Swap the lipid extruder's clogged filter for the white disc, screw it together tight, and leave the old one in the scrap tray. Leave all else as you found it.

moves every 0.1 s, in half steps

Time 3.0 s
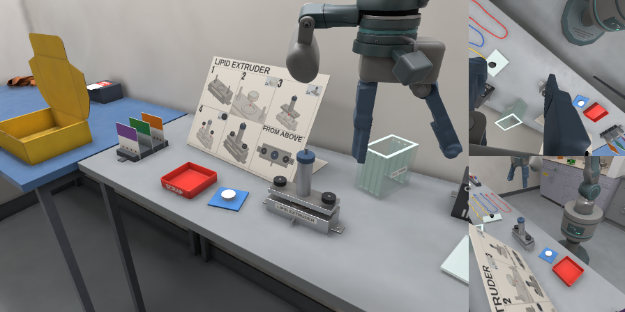C527 R539553347500600500404500527090e463473293

R496500498e498532500
Re500524500
Re500520500
hold
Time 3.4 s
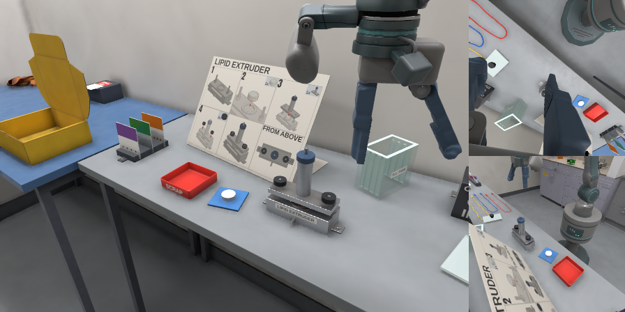C527 R539553347500600500404500527090e462478293

Re502512502
hold
hold
hold
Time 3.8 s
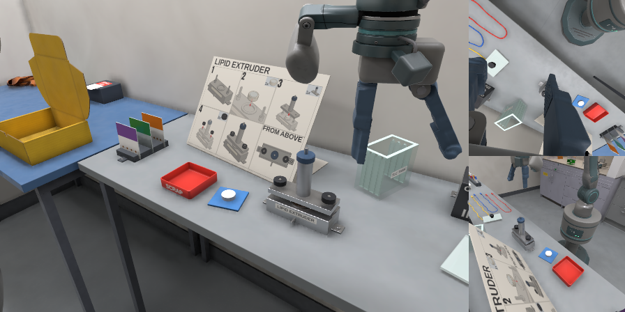C527 R539553347500600500404500527090e462479293

hold
R500510514500490500500
R502524530500478500500
R505544554500462500500
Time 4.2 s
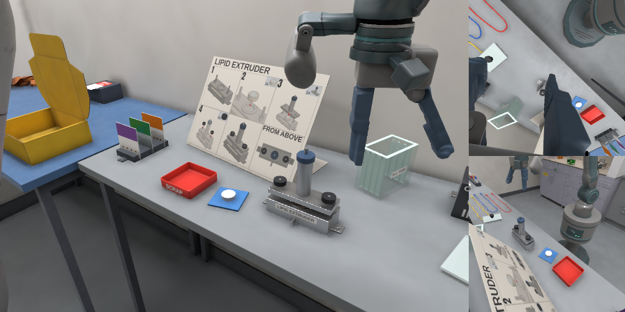C527 R540557351499600499402499517090e463480295

R507556570500450498460
R507564584500440498460
R507568588502438500460
R507566584502440500460
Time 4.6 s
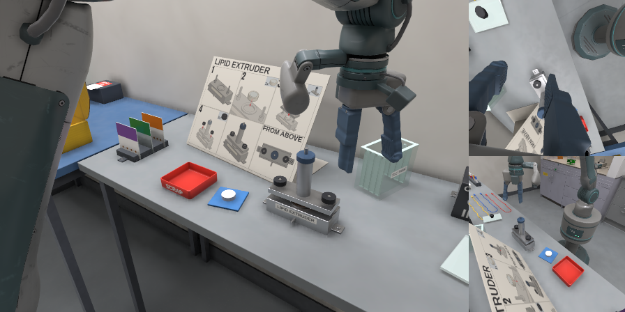C527 R541570368500600499403499477053e471485305

R507560576502446500474
R505544558502458498500
R501530538502472498500
R500512518
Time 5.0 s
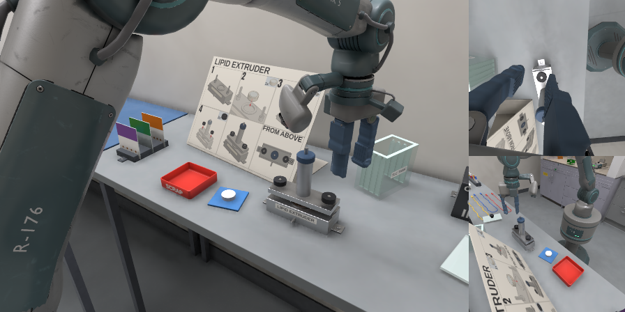C527 R542579379500600500412500452040e476491314

R498502506502496500500
hold
R498498498500500500500
hold
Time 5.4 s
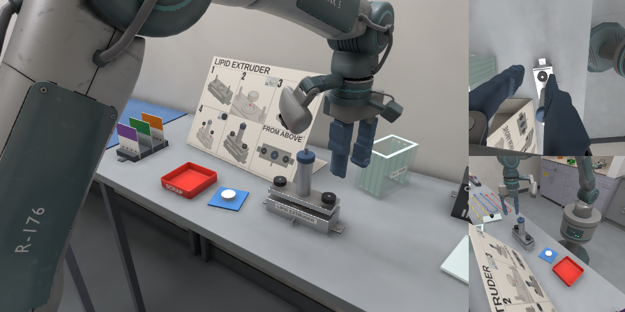C527 R543579379500600500413500451040e476492314

hold
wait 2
R496494498
hold
R496494498
